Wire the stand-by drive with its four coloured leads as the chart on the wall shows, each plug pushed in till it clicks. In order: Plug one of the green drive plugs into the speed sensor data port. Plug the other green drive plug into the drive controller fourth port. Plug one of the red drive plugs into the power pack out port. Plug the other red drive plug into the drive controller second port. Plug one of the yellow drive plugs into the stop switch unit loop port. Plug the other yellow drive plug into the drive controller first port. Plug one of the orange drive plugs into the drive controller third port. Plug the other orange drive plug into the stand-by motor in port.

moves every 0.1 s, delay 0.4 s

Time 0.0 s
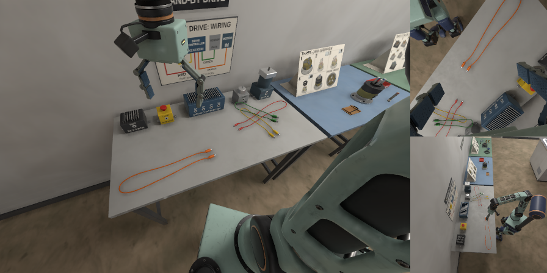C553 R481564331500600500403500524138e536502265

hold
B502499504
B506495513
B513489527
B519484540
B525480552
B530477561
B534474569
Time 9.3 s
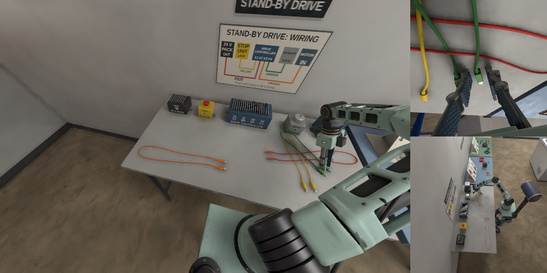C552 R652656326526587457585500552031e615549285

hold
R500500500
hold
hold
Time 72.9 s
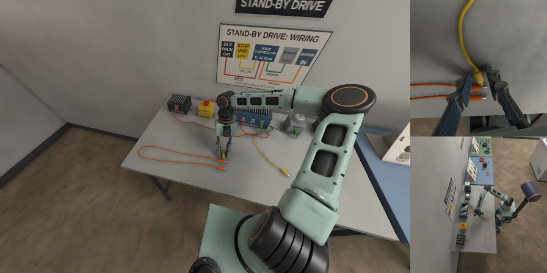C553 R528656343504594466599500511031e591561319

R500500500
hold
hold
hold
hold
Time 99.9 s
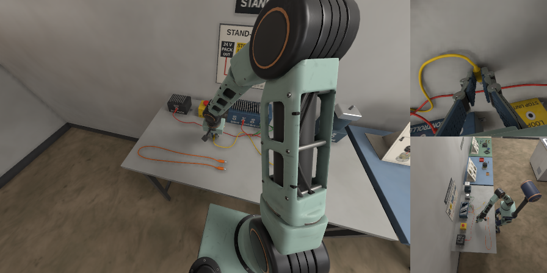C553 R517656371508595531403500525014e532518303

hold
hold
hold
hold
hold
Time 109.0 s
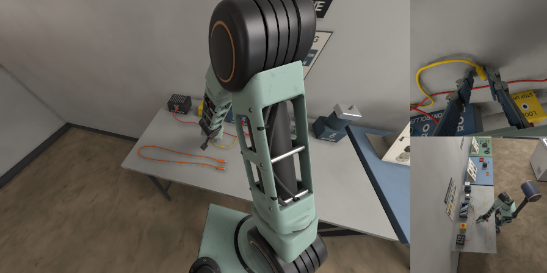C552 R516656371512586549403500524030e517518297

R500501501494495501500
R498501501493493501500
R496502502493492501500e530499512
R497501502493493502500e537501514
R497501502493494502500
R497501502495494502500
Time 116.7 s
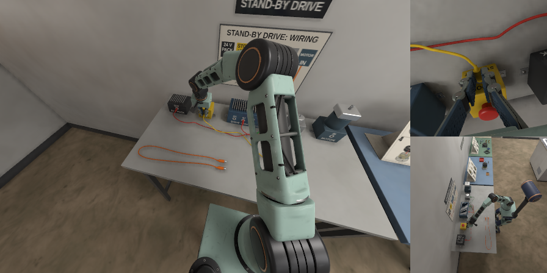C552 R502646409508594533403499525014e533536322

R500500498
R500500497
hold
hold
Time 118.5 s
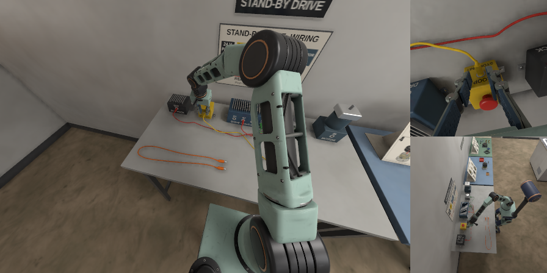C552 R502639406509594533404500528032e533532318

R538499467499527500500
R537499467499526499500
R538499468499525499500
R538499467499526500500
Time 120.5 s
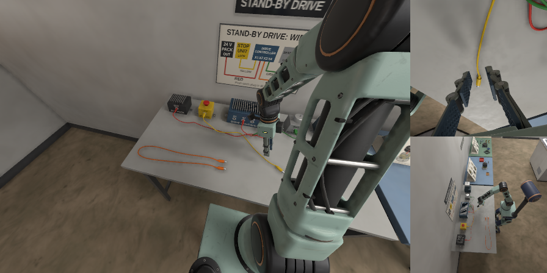C553 R580640336527594481557500582032e546510291

R512503489500508499500
R505501495500504499500
hold
hold
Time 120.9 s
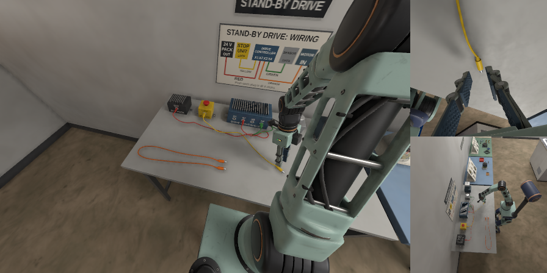C553 R593643324520594473579501561032e552512292

R500500500
R500502500500499500500e504500500
R498511502500497500500
R497520504500495500500
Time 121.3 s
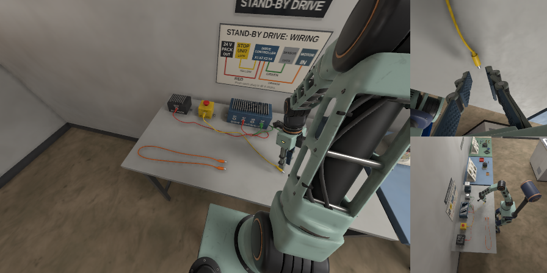C553 R595644323519594472583500556032e553512293

R497524505
R498523503500498500500
R500518501
R500512500
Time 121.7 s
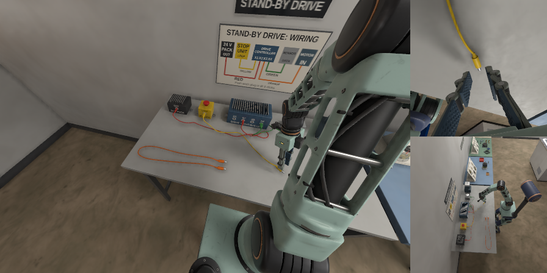C552 R594647323520594472581500559032e554513294

hold
hold
R500502500500500500490
R500501500501500500490
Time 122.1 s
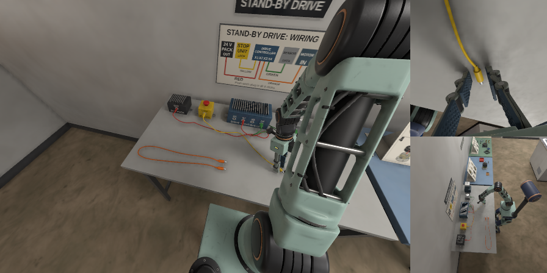C553 R594656324521594472579500561032e555517301

R500501500501500500490
R501500500500500500479
hold
hold
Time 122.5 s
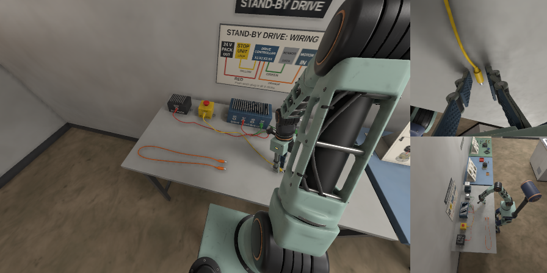C552 R594656324521594472579500561027e555518302

R500500500
hold
hold
R500486500500498500500
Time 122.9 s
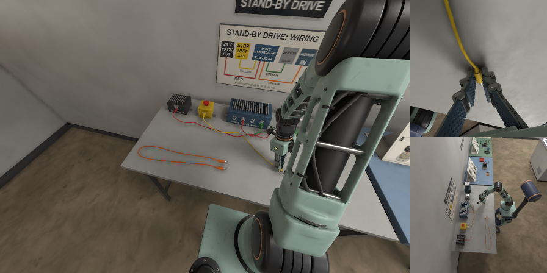C553 R594656324521594473579500561014e555518301

R499471502500494500500
R494466508500486500500
R490469515500479500500
R486478521499475500500
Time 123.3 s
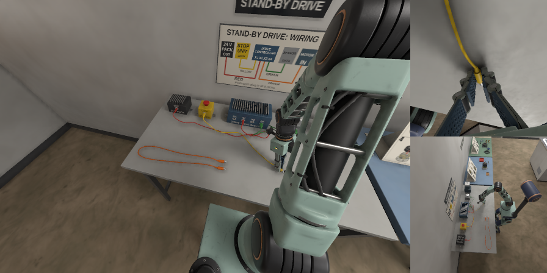C553 R594656324521594473579500561014e555518301

R485486523499474500500
R484491525500473500500
R483493525501473500500
R483494524501473500500
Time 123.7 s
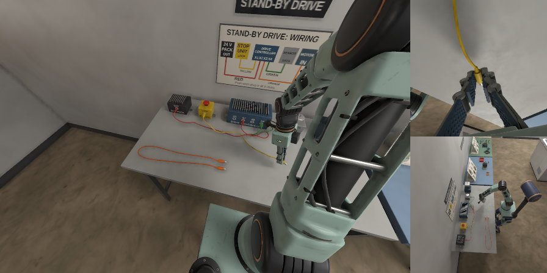C553 R591642329527594479562500578014e551511291

R483495524500473500500
R484496525500473501500
R484497524500473501500
R484498523501474500500
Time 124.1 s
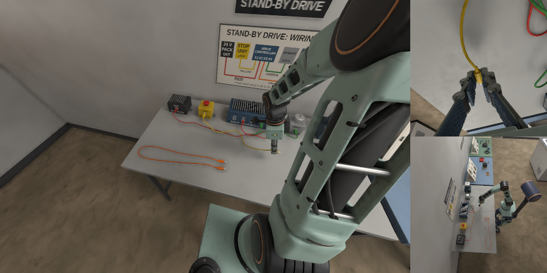C553 R584638339533594491527500596014e548509288

R483499524501473500500
R483500523500473500500
R484500523500473500500
R484502523501473501500
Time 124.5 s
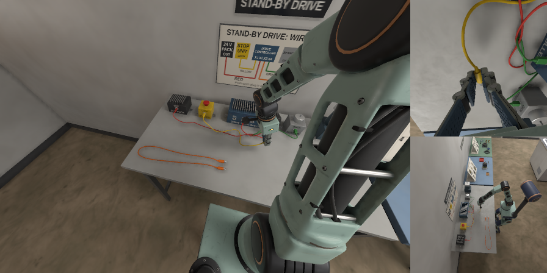C553 R577636350534594504486500599014e546508286

R484503523501473501500
R485504522500474501500
R484503523500473500500e513504507
R484503523501473500500
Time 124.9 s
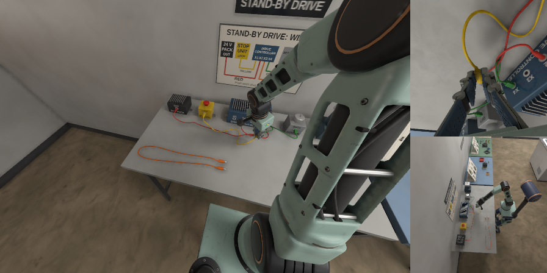C553 R570636360529594518448500585014e546508286

R484504522501474501500
R486504520501477501500
R489503516501480500500
R492502511501487500500
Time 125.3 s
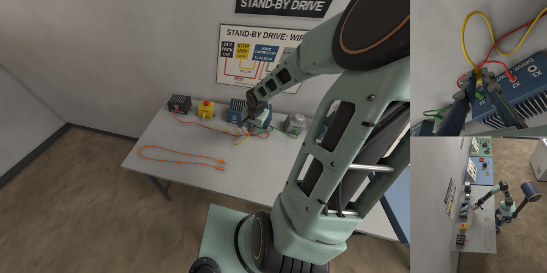C553 R563638370520594527418501558014e550510289

R495501506500493500500
R498500503500496500500
hold
hold
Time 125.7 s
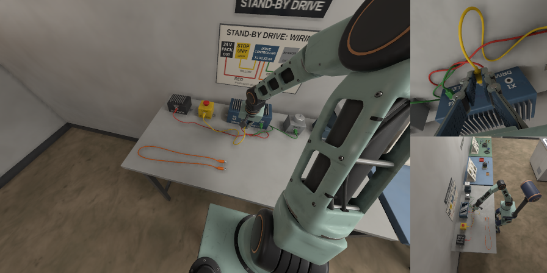C553 R558640377510594533404500529014e556512292

hold
R489502506499501501500
R478505513498501501500
R473512519498500500500
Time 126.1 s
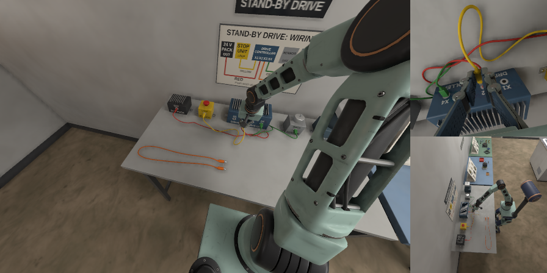C553 R557640379508594533403500524014e558513293

R476517521499500500500
R485515519499500500500
R494510516
R500505512
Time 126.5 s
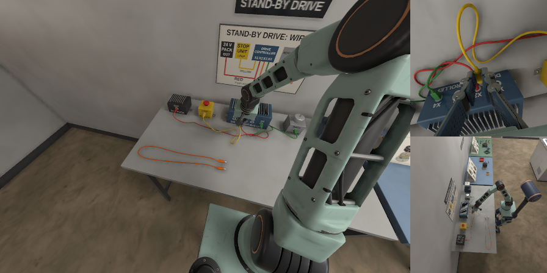C553 R551641382508595532403500525014e557515296

R502502510
R502500509
R502500509
hold
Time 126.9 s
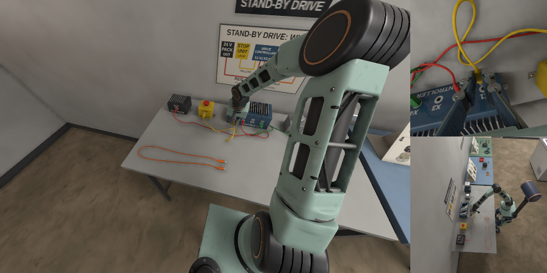C553 R545647390508595530403500525014e554521306

R501500504
hold
hold
R500500502
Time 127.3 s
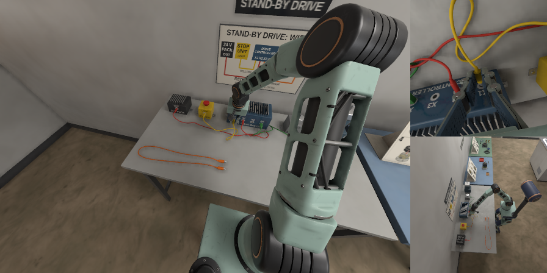C552 R546647393508595529403500525014e555523309

R500499500
R500499501501500500500
R501499504501500500500
R501499508
R502498510502500500500
R502498512503500500500
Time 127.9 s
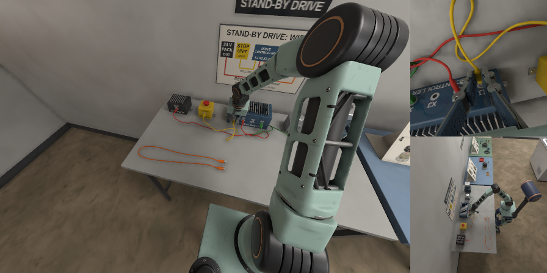C553 R546647393508595530403500525014e554523308

R502497513
R503497515504499500500
R503497515
hold
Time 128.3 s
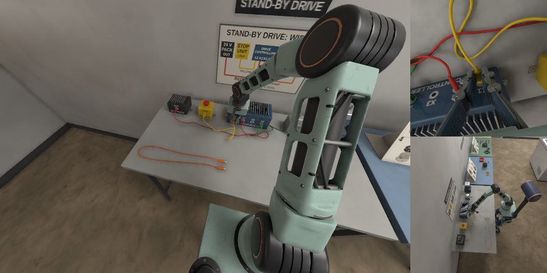C552 R546647394508595530403500525014e555523309

hold
R501498508502500500500
R500499503500500500500
R499499500
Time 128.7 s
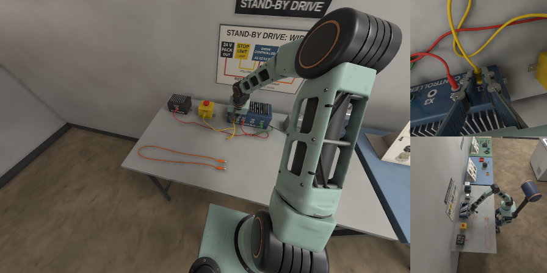C552 R547647397507595531403500524014e555524311

R499500497
hold
hold
R499499499499500500517
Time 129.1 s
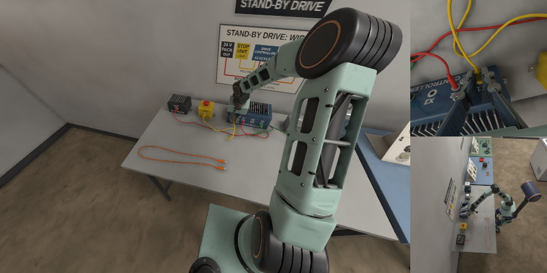C552 R547647396507595530403500524014e555524310

R499500500
hold
hold
hold
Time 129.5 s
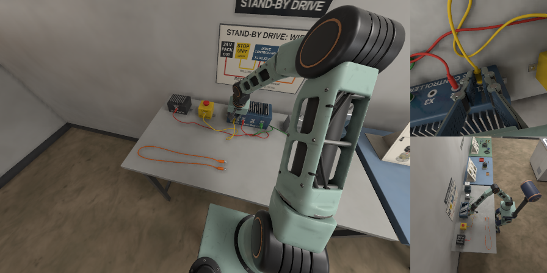C553 R547647395507595531403500525014e555524309

hold
hold
R500487497500501500500e504494492
R498474493500502500500
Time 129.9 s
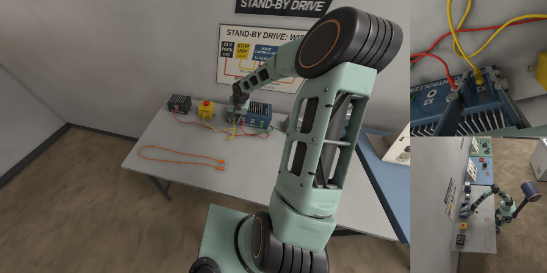C553 R547647395507595530403500524031e555524309

R495471484499508501500
R491478475497515502500
R488487468496521502500
R488495465496525502500
R487498465497526501500
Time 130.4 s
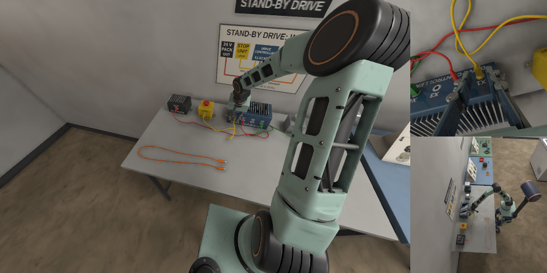C552 R546640393508595530404500527031e555521306

R486499465497526500500
R486499464497525500500
R487500465497525500500
R487502465498525499500
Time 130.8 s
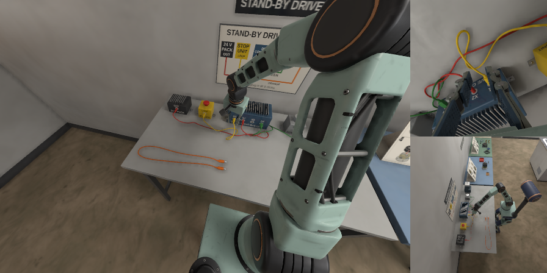C553 R541635379513597522418498557031e549514298

R487504465498526498500
R486506465499526498500
R487508465500525497500
R487511464500526496500e490501499
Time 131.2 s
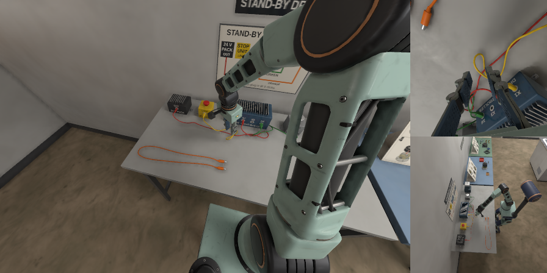C553 R535635364520597513445500583031e541511292

R487513465500526496500e490503502
R488514468500523496500
R489513471501520496500
R492510478501516497500
